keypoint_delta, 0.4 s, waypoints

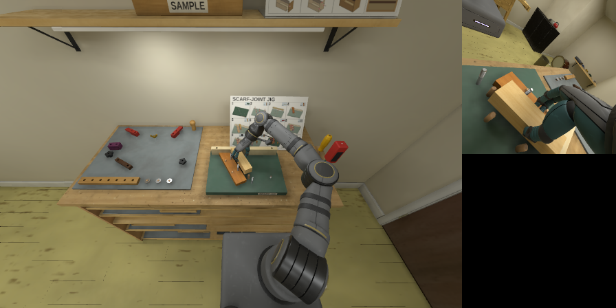R 51 591 497, 0 100 1, -91 1 -41, 35, tips 13 15 104, 20 63 105, 5 63 105. Base. Head 0 49. Camera 1543, 0 75 66, 100 0 0

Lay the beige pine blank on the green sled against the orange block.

R500526500486500495513500507t501516496i498491498m500492498 B500500500
